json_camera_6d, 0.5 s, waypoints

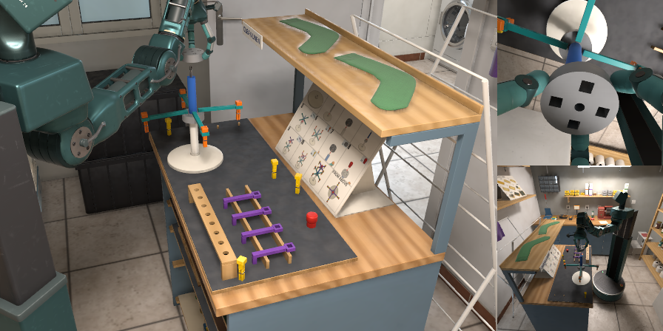R -162 -325 1468, -1 86 51, 13 50 -85, 62, tips 0 -39 152, 34 19 152, -35 20 152. Base. Camera 834, 1 -86 -51
{"arm": {"position": [-0.162, -0.325, 1.468], "rotation": [0.991, -0.061, 0.119, 0.134, 0.502, -0.854], "gripper": 0.062, "thumb": [0.000, -0.039, 0.152], "index": [0.034, 0.019, 0.152], "middle": [-0.035, 0.020, 0.152]}, "base": [0.000, 0.000, 0.000]}

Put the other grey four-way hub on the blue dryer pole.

{"arm": {"position": [-0.169, -0.314, 1.481], "rotation": [0.991, -0.056, 0.122, 0.133, 0.510, -0.850], "gripper": 0.047, "thumb": [0.000, -0.028, 0.149], "index": [0.020, 0.012, 0.148], "middle": [-0.020, 0.012, 0.149]}, "base": [0.000, 0.000, 0.000]}
